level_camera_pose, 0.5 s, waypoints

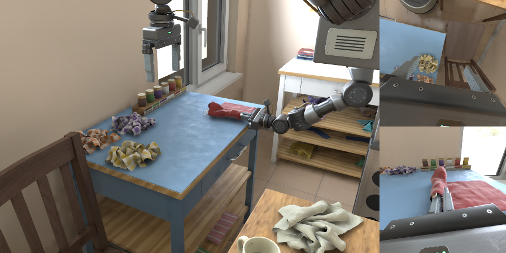R 214 599 1392, -86 0 51, 50 -20 85, 5. L -72 248 877, 0 100 0, -51 0 -86, 110. Base. Camera 1385, 0 43 90, 100 1 0
R553650598414500551550480585005 L482562469500600500449500414110 B500500500

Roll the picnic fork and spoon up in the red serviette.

R554650599413500549548516586000
